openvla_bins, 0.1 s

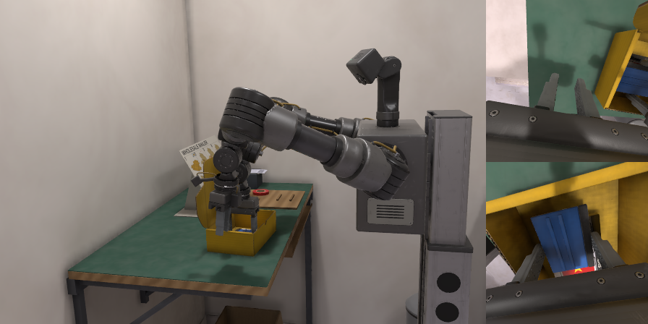R -4 231 1464, 5 98 20, -93 -3 36, 72. L -58 190 1287, -8 97 25, 36 -20 91, 27. Base. Camera 553, -4 -98 -20

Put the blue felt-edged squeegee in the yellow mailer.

128 131 128 128 128 128 145 128 128 128 128 128 128 62 128 128 128
